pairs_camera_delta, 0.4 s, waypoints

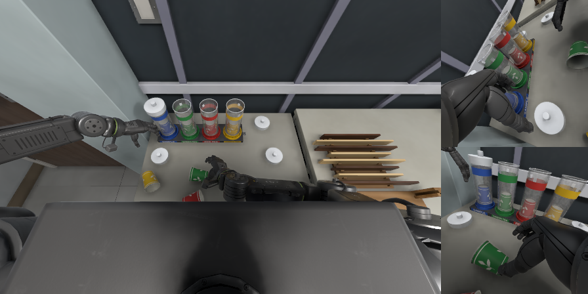R -54 94 603, -51 37 78, 3 -89 45, 63, tips 12 1 105, 18 77 105, 3 77 105, -11 77 102, -23 78 91. L -299 -32 606, 0 45 89, -78 56 -29, 75, tips 13 5 104, 18 -83 105, 3 -83 105, -10 -83 102, -23 -82 89. Base. Head 0 63. Camera 648, 0 -45 -89

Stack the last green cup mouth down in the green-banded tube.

R: position x=-19 y=+37 z=+73 rotation rx=-0.1 ry=+1.2 rz=+4.4 grip=+1 thumb thumb_x=+0 thumb_y=+1 thumb_z=+0 index index_x=-1 index_y=-1 index_z=+0 middle middle_x=+0 middle_y=-1 middle_z=+0 ring ring_x=+0 ring_y=-1 ring_z=+0 little little_x=+0 little_y=-1 little_z=+1 | L: position x=+2 y=-1 z=+0 rotation rx=+0.0 ry=+0.3 rz=+0.4 grip=-1 thumb thumb_x=+0 thumb_y=-1 thumb_z=+0 index index_x=+0 index_y=+0 index_z=+0 middle middle_x=+0 middle_y=+0 middle_z=+0 ring ring_x=+0 ring_y=+0 ring_z=+0 little little_x=+0 little_y=-1 little_z=+0 | base forward=+0 left=+0 turn_left=+0.0 | head pan=+0.0 tilt=-0.1
